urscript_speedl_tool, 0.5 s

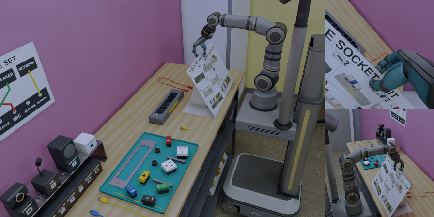R 154 640 1458, 15 99 -7, -89 17 41, 24, tips 13 22 104, 18 58 105, 4 60 105. Base. Camera 900, -5 56 83, 100 10 0

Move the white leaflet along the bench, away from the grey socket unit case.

speedl(in_tool([0.000, -0.007, 0.027, 0.00, 0.00, 0.00]), a=5)
rq_move(173)
set_thumb([-0.001, -0.006, 0.002])
set_index([0.000, 0.006, 0.002])
set_middle([0.000, -0.003, 0.002])
set_base([0.000, 0.000, 0.000])
